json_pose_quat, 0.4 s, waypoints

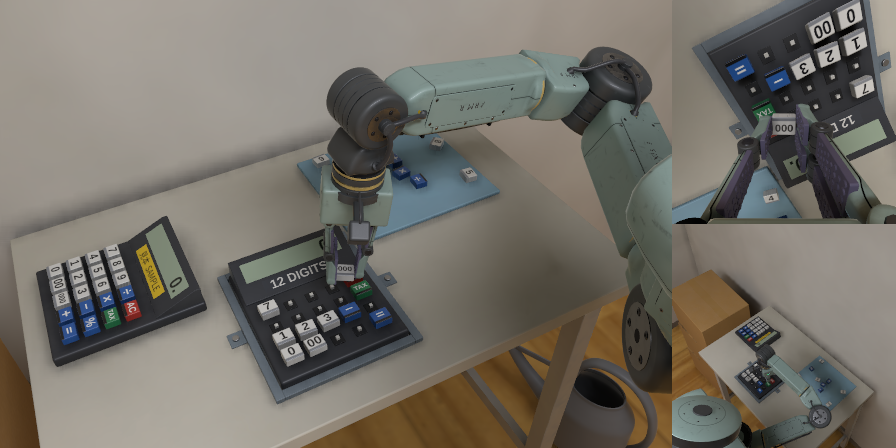R 551 241 895, 6 11 -99, 36 93 13, 24. Base. Camera -9 459 1510, 70 -26 -67, -38 -92 -4
{"arm": {"position": [0.551, 0.241, 0.895], "rotation": [0.018, 0.183, 0.981, 0.061], "gripper": 0.024}, "base": [0.000, 0.000, 0.000]}

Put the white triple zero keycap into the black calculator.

{"arm": {"position": [0.483, 0.279, 0.882], "rotation": [-0.001, -0.023, 0.997, 0.076], "gripper": 0.019}}
